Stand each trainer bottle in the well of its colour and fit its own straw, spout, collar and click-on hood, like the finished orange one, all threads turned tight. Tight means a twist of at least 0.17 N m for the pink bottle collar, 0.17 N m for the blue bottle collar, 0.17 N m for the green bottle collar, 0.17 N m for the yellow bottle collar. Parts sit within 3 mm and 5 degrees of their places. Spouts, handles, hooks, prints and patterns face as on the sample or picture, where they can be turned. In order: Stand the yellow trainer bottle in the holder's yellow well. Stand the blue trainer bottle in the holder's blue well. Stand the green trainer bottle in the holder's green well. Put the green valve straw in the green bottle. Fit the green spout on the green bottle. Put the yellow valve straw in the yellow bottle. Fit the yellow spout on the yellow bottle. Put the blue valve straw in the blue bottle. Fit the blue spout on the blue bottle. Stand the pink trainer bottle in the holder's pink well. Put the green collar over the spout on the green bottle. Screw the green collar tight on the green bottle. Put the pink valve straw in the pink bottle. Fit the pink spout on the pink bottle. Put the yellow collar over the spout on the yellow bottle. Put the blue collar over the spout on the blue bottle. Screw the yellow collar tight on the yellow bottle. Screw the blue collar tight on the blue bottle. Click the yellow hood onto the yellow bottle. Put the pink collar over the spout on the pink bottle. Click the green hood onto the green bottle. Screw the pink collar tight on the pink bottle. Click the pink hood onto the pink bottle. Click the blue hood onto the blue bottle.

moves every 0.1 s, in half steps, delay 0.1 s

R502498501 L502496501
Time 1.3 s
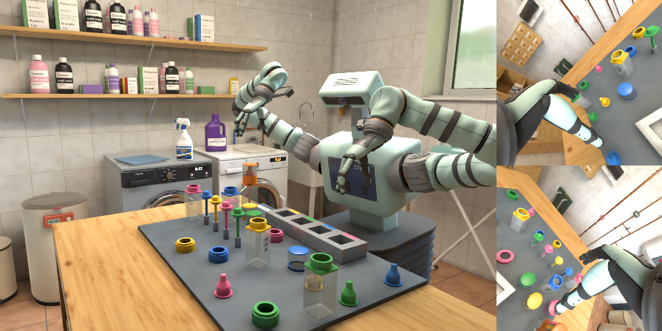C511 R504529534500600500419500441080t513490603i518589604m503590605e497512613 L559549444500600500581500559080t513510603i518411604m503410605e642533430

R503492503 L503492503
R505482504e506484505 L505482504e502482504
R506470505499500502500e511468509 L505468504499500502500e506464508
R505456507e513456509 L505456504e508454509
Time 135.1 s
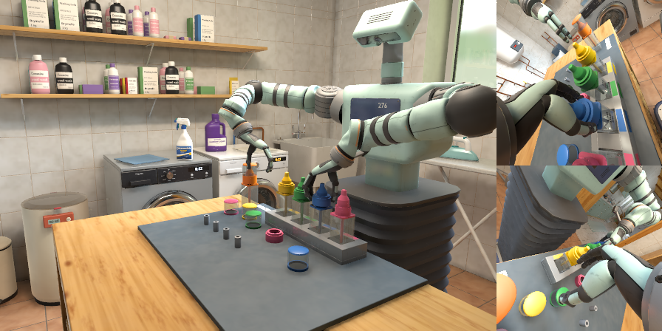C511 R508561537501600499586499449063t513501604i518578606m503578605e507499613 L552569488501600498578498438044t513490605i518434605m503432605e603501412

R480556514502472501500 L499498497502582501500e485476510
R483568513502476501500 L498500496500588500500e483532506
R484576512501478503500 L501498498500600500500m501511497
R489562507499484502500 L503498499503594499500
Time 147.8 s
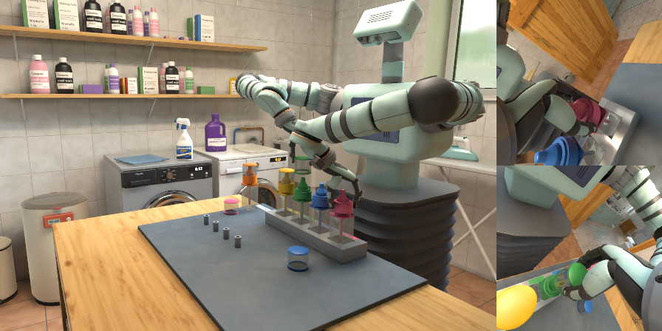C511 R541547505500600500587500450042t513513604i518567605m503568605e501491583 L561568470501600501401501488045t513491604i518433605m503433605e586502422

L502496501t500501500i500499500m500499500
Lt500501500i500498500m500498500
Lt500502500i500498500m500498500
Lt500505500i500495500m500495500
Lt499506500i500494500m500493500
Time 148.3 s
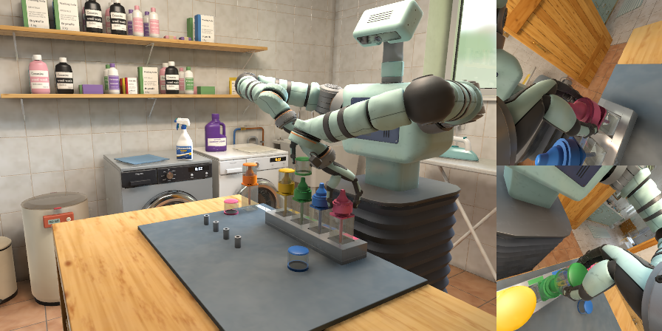C511 R541547505500600500587500450042t513513604i518567605m503568605e501491583 L561568470500600500400500490050t513493605i518430606m503431605e586502423

Lt499504500
Lt499501500
R504506500t501528493i499482497m501489498 L502498501500486500500
R504522500t501529492i499481496 L502498501500462500500
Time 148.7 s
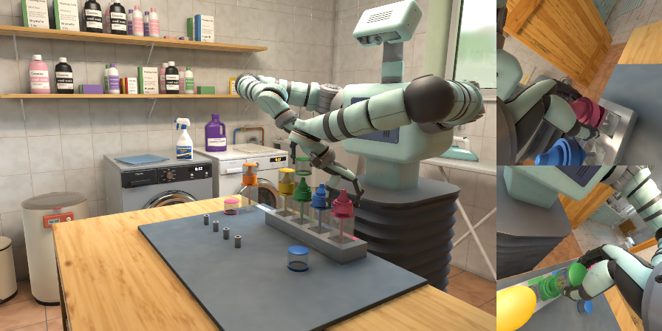C511 R541547505500600500587500450042t513513604i518567605m503568605e501492583 L561568470500600500401500489060t513498605i518425606m503424605e586502422

R503536502t502531491i499480496m501487497 L504498500502434501500
R502544501 L504496500502410501500
R503540499t502523495i499486498m500490498 L504496500500400500500
R503526499t502523495 L504498500500396500500e574498460
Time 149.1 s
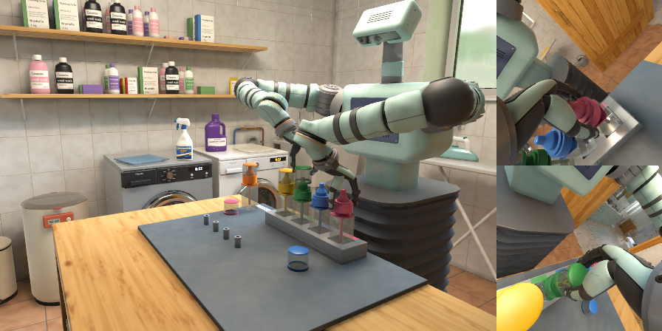C511 R541556505500600500587500450042t511512605i518566605m504568605e500498582 L561568470500600500422500437060t512497605i518424606m503424605e598503414

R503518502 L503498502502394501500
R502514504t503523495m501490498 L503498502502396501500
R502516504t503526494i499484497m501489498 L502498504500396500500e577482475
R501522503t503530492i499482496m501488497 L501498503500396500500
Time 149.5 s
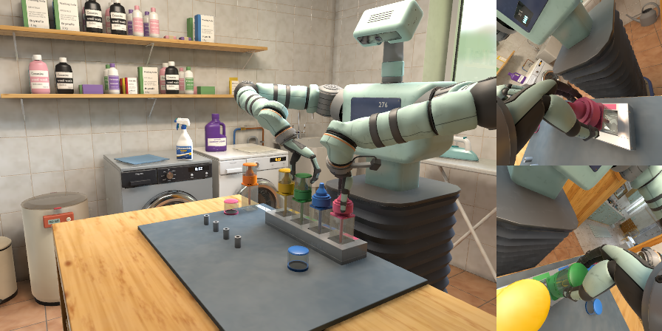C511 R541560505500600500587500450043t512512604i518566606m503568605e500500582 L562568470500600499492499400060t512497605i518424606m503424605e615501408

R499524502t504532491i499480495m500488497 L497498501501402503500
R497524501e500510493 L497498501501412503500
R497528501 L501496503502422501500t500498500i500502500m501503500
L500496504502434501500t500496500m501501500
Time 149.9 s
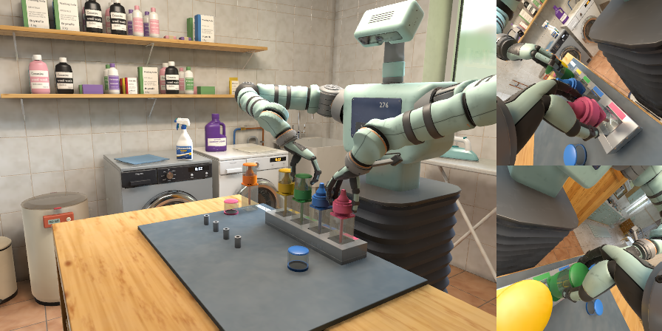C511 R542561505500600500587500450042t512510604i518565605m503566604e500501582 L562568470500600499560499420060t512497605i518424606m503424605e624495406

R496516502 L496496502500448500500t501488500i499507500m500504500
R498504503 L497496501500470500500t500497500i500503500m500504500
R499494502t502526495i500486498m500492499 L498498499502488501500t500494500i500507500m500510500
R499490502t500509500i500495500m500497500 Lt500502500i500499500m500512500
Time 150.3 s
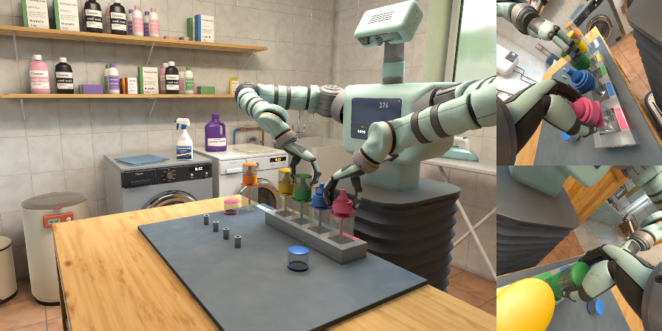C511 R542561505500600500587500450042t513511604i518565605m503567604e500500582 L562568471500600500582500443049t513491605i518429606m503429605e626497406

R499488502t500499500i499500500m500500499 L502496501500504500500t500501500i500500499m500500499
Rt500498500i499501500m500501500 L505498503498524499500t500487499i500506499m500501499
Ri500502500m500501500 L505498503498548499500t501473495i500515498m500503498
Rt500499500i500502500m500502500 L502498501498564499500t502468492i499519497m500509498e481492505
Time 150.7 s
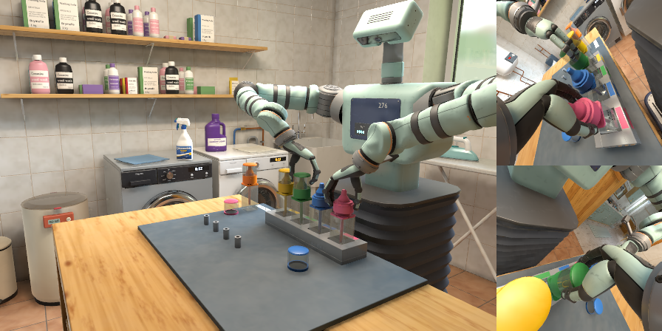C511 R541560505500600500587500450047t513508605i517567605m503568605e500499582 L562568470501600500574499433046t513490605i518431605m503431605e624494406

Rt500495500i500505500m500505500 L500498500500574500500t501472493
R502490501t500493499i500508500m501508500 L500498500500584500500t501471492i499522496m501513498
R502478501t500495500m501506501 L501498503500596500500
R495458509500502500500t500498500 L501498503502602501500
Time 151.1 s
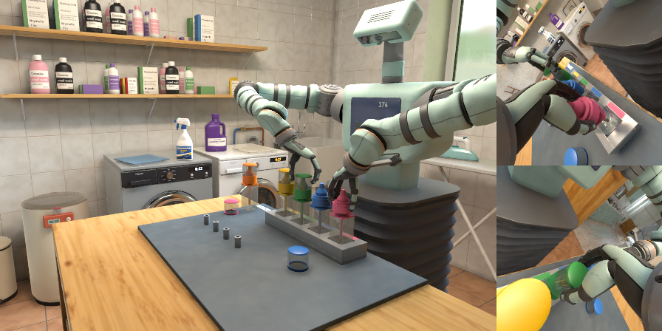C511 R541559505500600500587500450058t513503604i517573605m503574605e500498582 L562568470500600499523499403043t514488605i518431605m503431605e617499407

R481436521500506500500 L502498501502604501500
R462432538500510500500t500499500i500502500m500502500 L502498501498604499500
R442446556500516500500i500502500 L501498503498604499500e413500538
R428464569500520500500 L501498503498604499500
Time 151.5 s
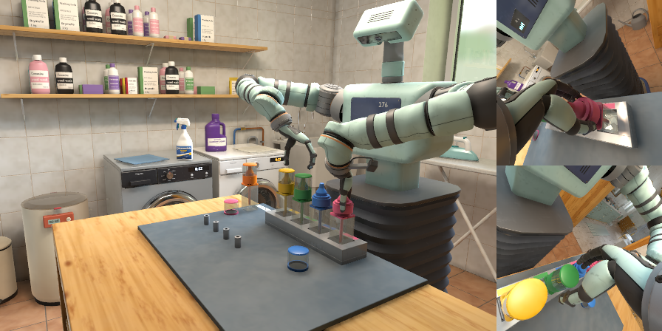C511 R535546511500600500584500445062t513502604i518576605m504577605e502491595 L561568470500600501447501415043t513488605i518432605m503432605e601502413

R423482573500522500500 L501498503497604501500
R424502572500522500500e527498578 L502498501497604501500
R425518570502522501500e526502566 L501498498497604501500
R428530565502520501500e524510555 L501498498497604501500
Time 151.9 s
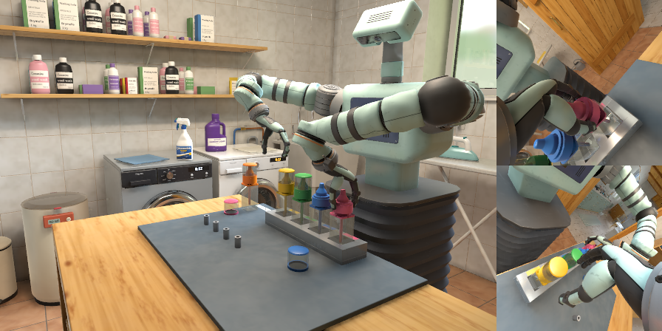C511 R517545527500600499573500432064t513501604i518577605m504578605e508490614 L561568470500600501402500479043t513488605i518432605m503432605e586502422

R430542561502520501500e519516543 L501498498497606501500
R435556560502520501500e515522534 L500498500497604501500
R440564555502518501500e512522528 L502498501499604502500
R447572548500514500500e508528514 L502498501499592502500t500472493i499518497m501511498e485490519
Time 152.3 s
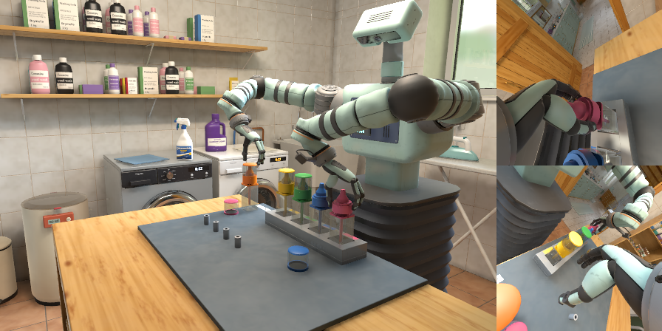C511 R501556541500600500562500421064t513501604i518577605m504578605e512494622 L561569470501600501417500556043t513488605i518432605m503432605e579502429

R453578542502514501500e499530506 L501496498499570502500t501469491i499520496m501512497
R459582539501512503500 L503498499500546500500t500482497i499511499m501507499e495492509
R466578531501510503500 L503498499500522500500t500498500i500501500m500501500
R475566523501508503500 L503498499499508502500t500501500i500499500m500499500
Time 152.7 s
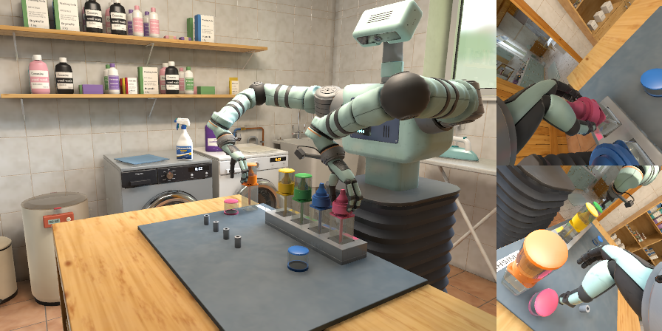C511 R490574550501600500554500416064t513501604i518577605m504578605e512501623 L560568470501600500453500588044t513489605i518432605m503432606e578499431

R485550514499506502500 Lt500501500i500499500m500499500
R493530508 Lt500501500i500498500m500498500
Lt500502500i500498500m500497500
R503498499502500501500 Lt500509500i500492500m500492500
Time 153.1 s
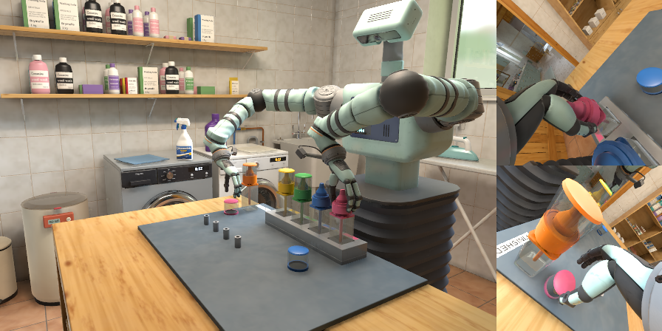C511 R487584554500600500551500414064t513501604i518577605m504578605e512506623 L560569470500600500454500589049t513491605i518429605m503429606e578499431

Lt500508500
Lt500505500i499496500m500496500
Lt500500499i499501500m500501500
Lt500499500
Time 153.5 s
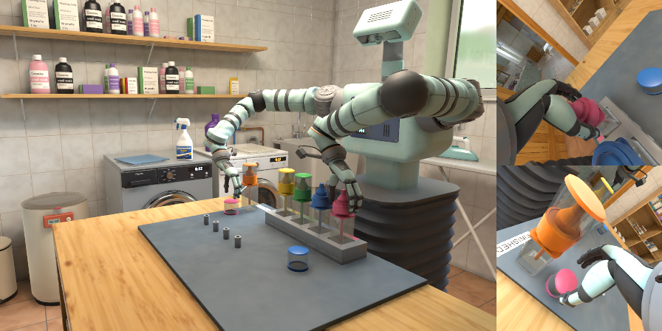C511 R487584554500600500551500414064t513501604i518577605m504578605e512506623 L561569470500600500454500589061t513498604i518424605m503424606e578499431

R504496498
L503496499
R504496498
hold
hold
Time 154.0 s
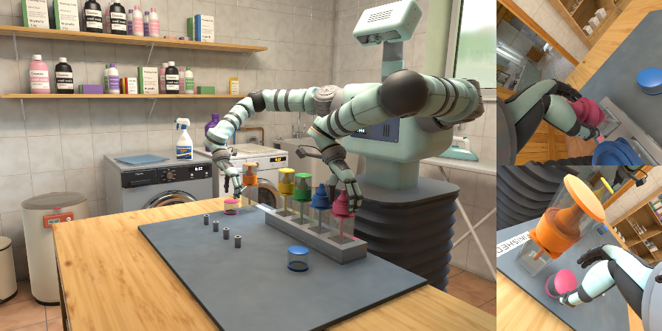C511 R487584553500600500551500414064t513501604i518577605m504578605e512506623 L561568470500600500454500589060t513497605i518424605m503425606e578499431

R503508499 L503498499500476500500
R500522500500502500500 L504498498500448500500
R500530500 L504498498500422500500
R502532501t500503500i500497500m500497500 L503498499500404500500
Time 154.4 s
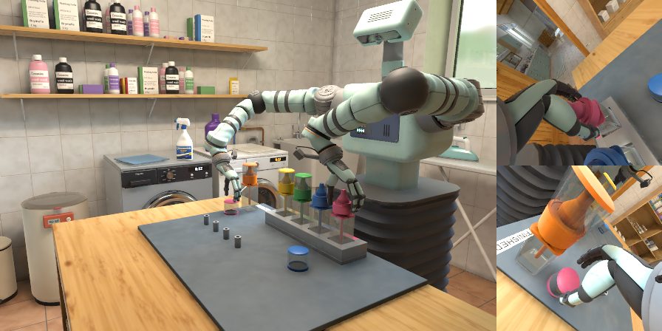C511 R487589553500600500550500413064t513501604i518577605m504578605e511509622 L561569470500600500425500566060t513497605i518424605m503425606e578497431

R503526499t500509500i500491500m500492500 L503498499502398501500
R504516500t500512500i500487500m500488500 L505498499502396501500
R505506499t500512500i500488500m500488500 L506498497500398500500
Rt500511500i500488500m500488500 L505498499500398500500
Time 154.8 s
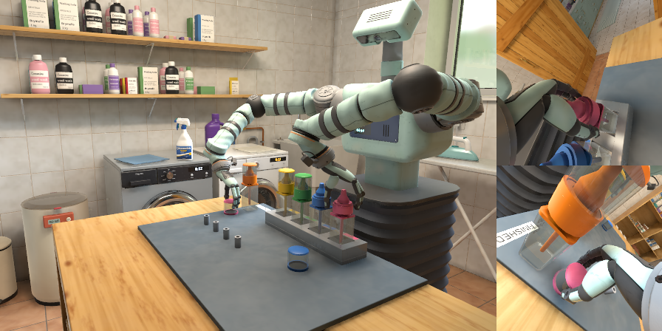C511 R487593553500600500550500413046t513509605i518567605m504568606e511511621 L561569470500600500400500492060t513497605i518424605m503425606e585497424

Rt500504500i500498500m500499500 L504496500502396501500
R502496501t501516498i500493499m500498499 L504498500502396501500
R502486501t502527495i500487497m500495498 L504498500502398501500
R503470499t502529493i499484496m500492497 L504498500502398501500
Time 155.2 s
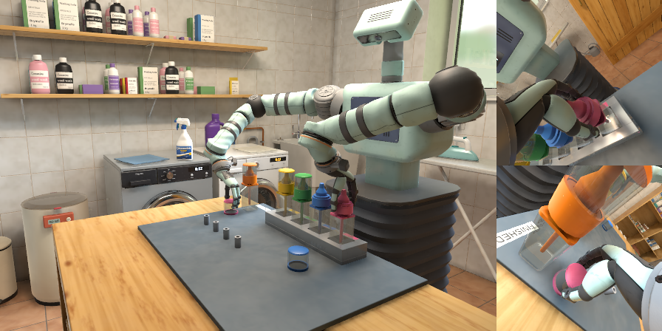C511 R487592553500600500550500413043t513511605i518566605m503567606e511511621 L561569470500600500437500422060t513497605i518424605m503425606e599498414

R503448499t502529493i499481496m500489497 L504498500500398500500e578488464
R503428499i499480496m500488497 L504498500500396500500
R503410499e507452511 L505498503501396503500
R503404499e511450509 L505498503501400503500e552460493
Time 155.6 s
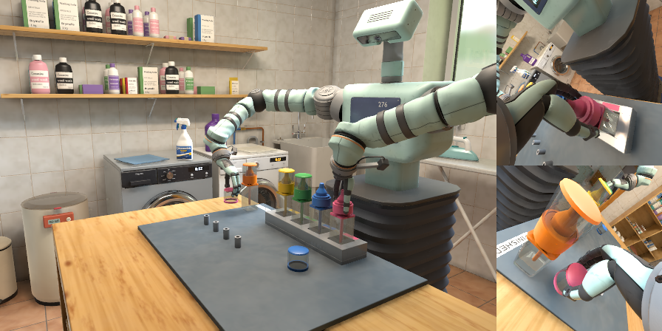C511 R487578553500600500550500413041t513512605i518565605m503566605e513502624 L561569470501600499514499401060t513497605i518424605m503425606e615495408

R504416500 L503496502499416502500
R503432499498498499500 L501496503499434502500
R503440499 L502498504502442501500
R510432494500496500500 L504496505503446499500
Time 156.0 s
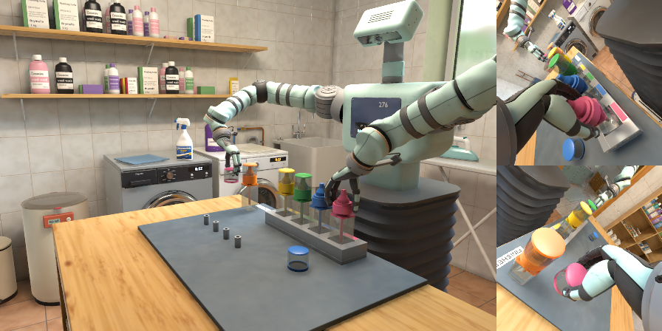C511 R487562553500600500551500414041t513512605i518565605m503566605e515495627 L561569470500600499565499424060t513497605i518424605m503425606e619485409

R524418486500490500500 L503496502500448500500t500493500i500505500m500503499
R542416476500484500500 L501498498499458502500t500499500i500502500m500502500
R559426465500476500500 L501498498501478503500t500495500i500506500m500507500
R571444458501470498500 Lt499491500i500510500m500512500
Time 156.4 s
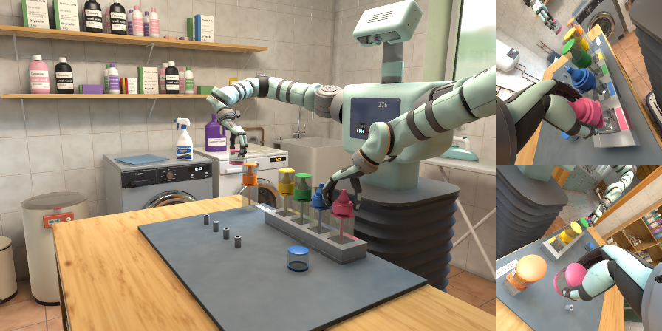C511 R496545548499600500561500421041t513512605i518565605m503566605e516490626 L561569471500600500584500446054t513494605i518428605m503428605e623491407

R578466453501466498500e481488468 Lt499490500i500512500m500512500
R582484450500464500500e476494461 L502498501500512500500t500501500i500500499m500501500
R584500451500464500500e472504456 L503498502500536500500t501490499i500504499m501501499
R576508456499468497500e473506454 L504498500500552500500t501478497i500511498m501505498e472458516
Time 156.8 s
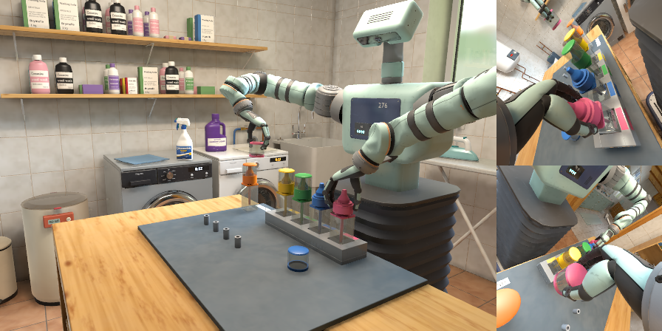C511 R513541537499600500580501440041t513512605i518565605m503566605e511489618 L561569471500600500576500435047t513492605i518432605m503433606e621488408

R558512467499476497500 L501498498500556500500t501472494i500517497m501508497e479480509
R546512473498480499500 L499498497499560502500m500509498e490524497
R541514477498484499500 L502498501500566500500t501472493i499520496m500512497
R534514481500488500500 L504498500500582500500
